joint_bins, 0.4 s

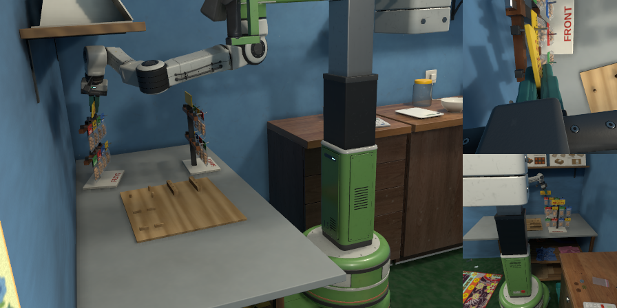R joints -19 80 80 100 101 78 -160, 877 -300 1144, 12 -38 -92, -98 13 -18, 8. Torso joints 549. Base. Camera 899 1550 1459, -29 -91 -29, -95 31 -6

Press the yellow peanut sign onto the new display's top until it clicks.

192 143 119 36 97 137 170 1 128 128 128 128
